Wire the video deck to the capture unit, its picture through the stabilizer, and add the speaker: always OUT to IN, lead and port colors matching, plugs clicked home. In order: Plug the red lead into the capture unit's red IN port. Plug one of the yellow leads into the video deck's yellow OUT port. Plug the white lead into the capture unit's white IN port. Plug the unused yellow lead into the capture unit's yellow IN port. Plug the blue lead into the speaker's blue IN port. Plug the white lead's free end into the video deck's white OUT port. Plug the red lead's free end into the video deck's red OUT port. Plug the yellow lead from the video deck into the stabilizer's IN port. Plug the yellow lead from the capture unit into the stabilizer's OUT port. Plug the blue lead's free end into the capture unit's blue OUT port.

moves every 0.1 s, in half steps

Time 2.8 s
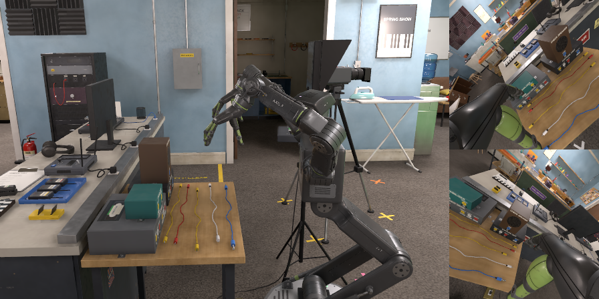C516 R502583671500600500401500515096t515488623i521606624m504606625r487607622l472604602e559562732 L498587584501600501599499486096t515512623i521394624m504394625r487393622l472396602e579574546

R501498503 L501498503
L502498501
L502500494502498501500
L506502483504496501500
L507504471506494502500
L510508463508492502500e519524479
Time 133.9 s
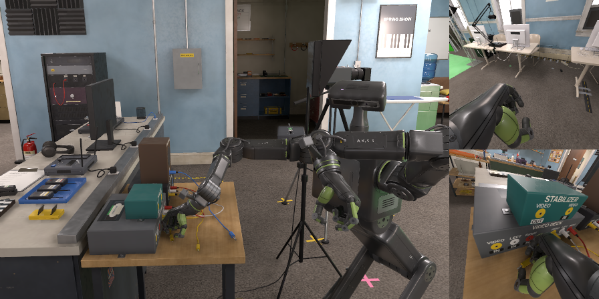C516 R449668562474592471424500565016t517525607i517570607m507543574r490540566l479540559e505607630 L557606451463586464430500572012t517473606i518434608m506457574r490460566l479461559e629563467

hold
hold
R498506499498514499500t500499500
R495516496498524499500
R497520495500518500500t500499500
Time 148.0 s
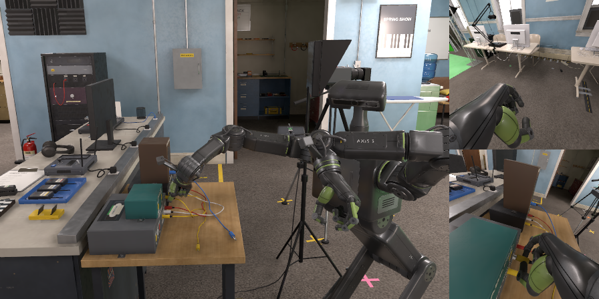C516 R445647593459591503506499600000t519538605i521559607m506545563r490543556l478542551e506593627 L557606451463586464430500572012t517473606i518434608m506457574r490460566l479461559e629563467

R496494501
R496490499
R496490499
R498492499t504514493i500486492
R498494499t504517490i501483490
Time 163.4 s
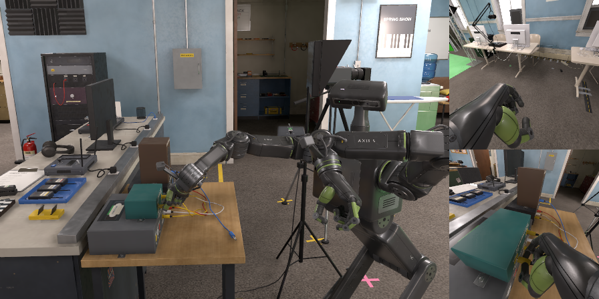C516 R442645571449586499499500600000t515537605i518558608m507545562r490543556l478542551e509595607 L557606451463586464430500572012t517473606i518434608m506457574r490460566l479461559e629563467

R481496500499500502500
hold
hold
hold
R495496503
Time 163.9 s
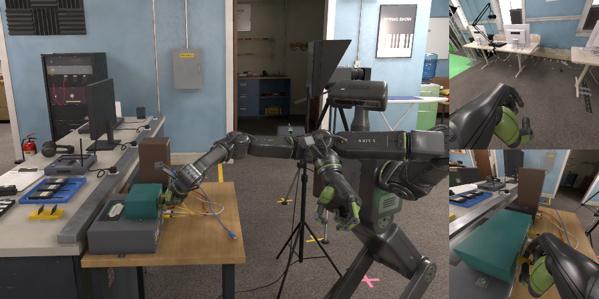C516 R441645571449586500499500600000t515537605i518558608m507545562r490543556l478542551e509596606 L557606451463586464430500572012t517473606i518434608m506457574r490460566l479461559e629563467

R501496503
R503496503
R506496502
hold
Rt505524483i506475481
Rt504520486i505478484m500500499r500501499l500501499
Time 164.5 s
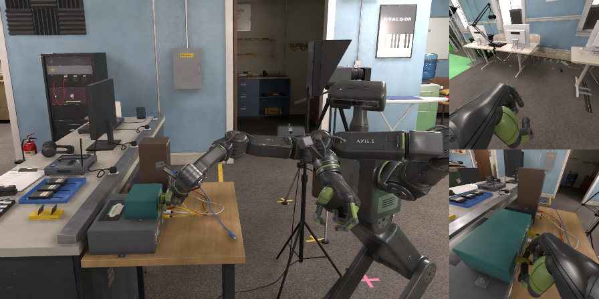C516 R441645571448586499499500600000t516537605i518557608m507545562r490543556l478542551e508595607 L557606451463586464430500572012t517473606i518434608m506457574r490460566l479461559e629563466

Rt504516490i504481488m500501498r500501498
Rt503511494i503487493m500501499r500501499
Rt501504498i501495498m500500501r500500501l500499500
Rt499499500i500501500r500499501l500499501
Rt500497500i500503500
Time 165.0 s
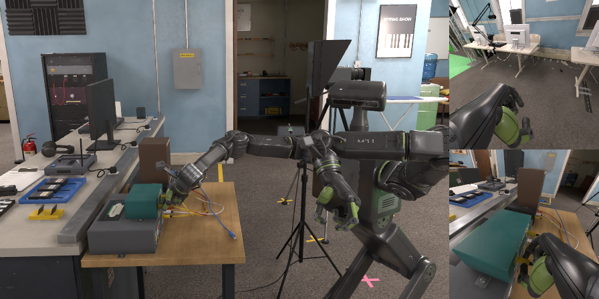C516 R441645571448586499499500600003t516535606i518559609m507545562r490543555l477542550e508595608 L557606451463586464430500572012t517473606i518434608m506457574r490460566l479461559e629563466

Rt500496500i500504499
Rt500491500i499509499m500499505r500498503l500500501
Rt501494500m500498507r500498506l501498505
Ri499504500m500499508r500499505l501499504
R501496503m500500506l501498505
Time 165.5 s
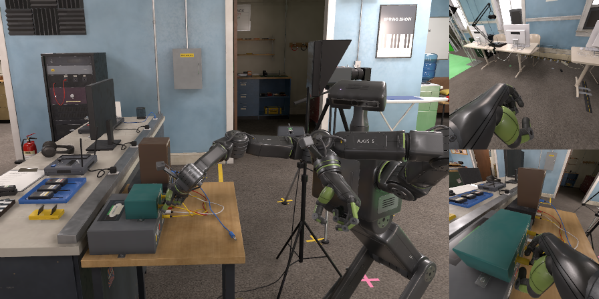C516 R441645571448586499499500600014t517527606i517568608m507544570r490541561l478540555e508595607 L557606451463586464430500572012t517473606i518434608m506457574r490460566l479461559e629563467

R503486503t500500501m500500505r500500502l500500503
R510474503r500500502l500500502
R528474503500496500500r500500502l500500502
R545480504500488500500r500500502
R547484505500478500500r500500502
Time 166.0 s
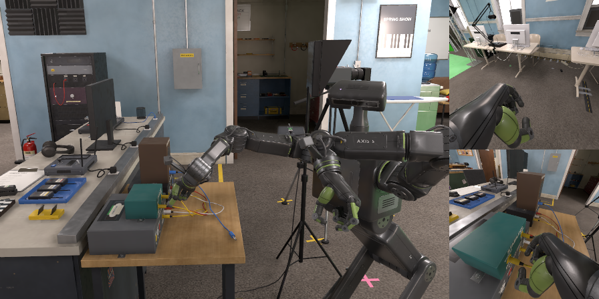C516 R448640571448586496492500600014t517527607i517567608m507544574r490541564l478540559e508591613 L557606451463586464430500572012t517473606i518434608m506457574r490460566l479461559e629563467

R546488507500470500500r500500502l501500501
R545492504500466500500
R545494504500464500500r500499501
R545498504500464500500
R546500502501464498500
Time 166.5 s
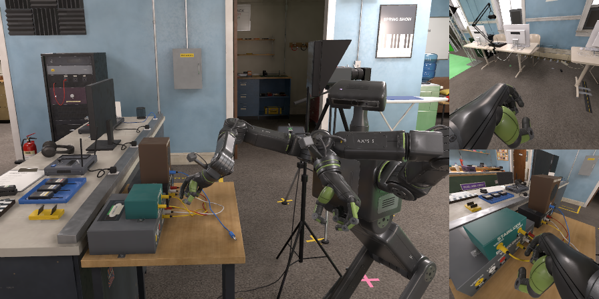C516 R460639571452585479460500592014t517527607i517567608m507544574r490540566l479540559e508587628 L557606451463586464430500572012t517473606i518434608m506457574r490460566l479461559e629563467

R546502502501464498500
R544502502500464500500
R543506503500464500500
R543508503500464500500
R544508502500464500500e510498541
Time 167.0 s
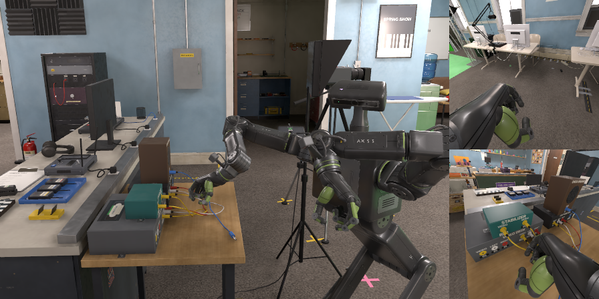C516 R473640570462586465432500573014t517527607i517567608m507544574r490540566l479540559e509587642 L557606451463586464430500572012t517473606i518434608m506457574r490460566l479461559e629563467

R542510501500464500500
R542514501501464498500
R541516503501464498500
R539516502502464501500
R539518502500464500500
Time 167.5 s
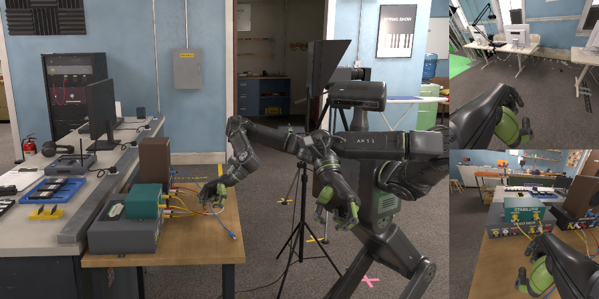C516 R484645570476586455411499545014t517527607i517567608m507544574r490540566l479540559e512589653 L557606451463586464430500572012t517473606i518434608m506457574r490460566l479461559e629563467

R539520502500464500500
R537522502500466500500
R535524501500464500500
R534526500500464500500
R532526500500464500500e515514537
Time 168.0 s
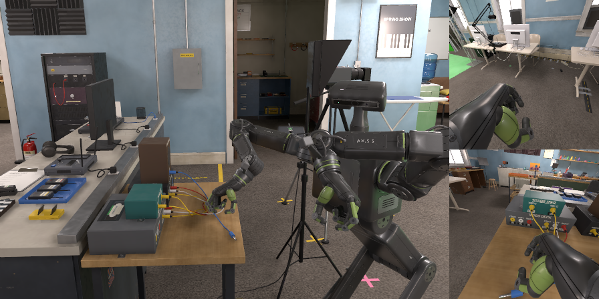C516 R494652570493586450401499513014t517527607i517567608m507544574r490540566l479540559e516594664 L557606451463586464430500572012t517473606i518434608m506457574r490460566l479461559e629563467

R532530500500464500500
R529532501500464500500
R527534500500464500500
R521536500500464500500
R516538501500466500500e512526521
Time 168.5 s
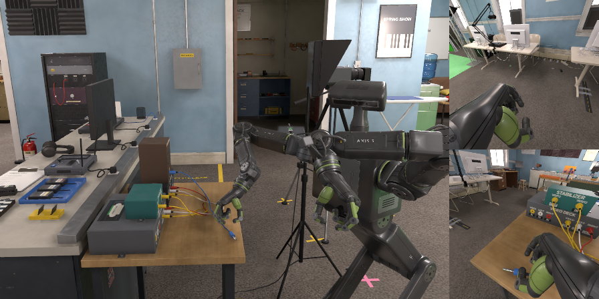C516 R501661569509587451402499482014t517527607i517567608m507544574r490540566l479540559e520599671 L557606451463586464430500572012t517473606i518434608m506457574r490460566l479461559e629563467

R511536499500474500500e506524513
R506532500500484500500e503524505
R504522501500492500500e502518507
R504510501e501512503
hold
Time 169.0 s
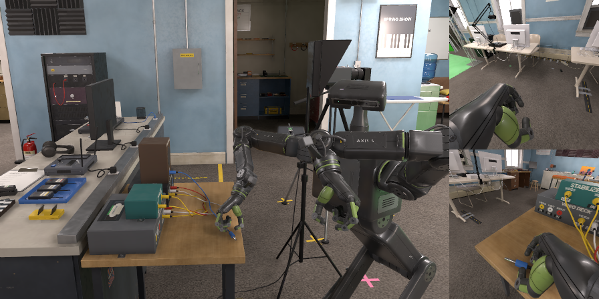C516 R503669570516587453405500468014t517527607i517567608m507544574r490540566l479540559e521605674 L557606451463586464430500572012t517473606i518434608m506457574r490460566l479461559e629563467

hold
hold
hold
R502504501
R504510501
R504514499
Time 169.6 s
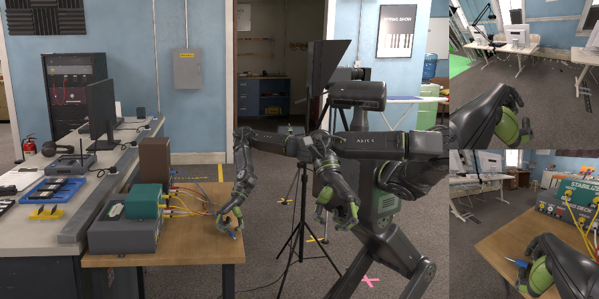C516 R503669570515587452405500468014t517527607i517567608m507544574r490540566l479540559e520605673 L557606451463586464430500572012t517473606i518434608m506457574r490460566l479461559e629563467

R503516499
R502516501
R501512503
R502506501
hold
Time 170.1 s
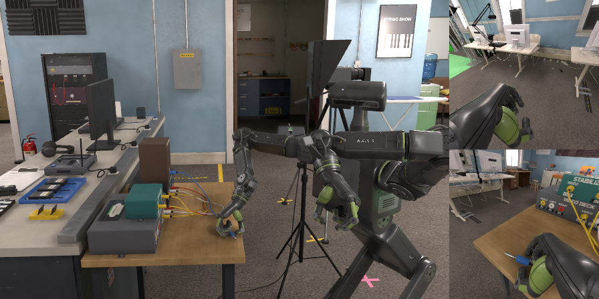C516 R503673570515587452405499468014t517527606i517567608m507544574r490540566l479540559e520607673 L557606451463586464430500572012t517473606i518434608m506457574r490460566l479461559e629563467

hold
Rm499500501
Rt500505500i501495500
hold
Ri501495500
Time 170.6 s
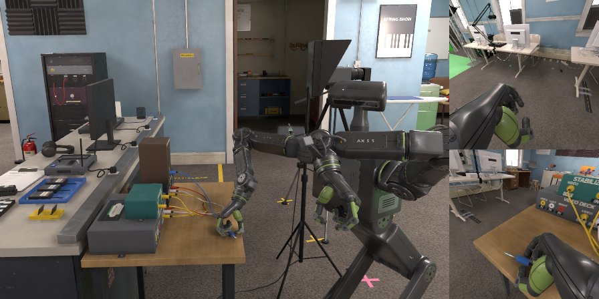C516 R503673569515587452405499468009t518530606i518564608m506543574r490540566l479540559e520607672 L557606451463586464430500572012t517473606i518434608m506457574r490460566l479461559e629563467

Ri500495500
Ri500495500
Rt499502500i500495500
Rt499503500i500495500
Rt500504499i501496498m501500500
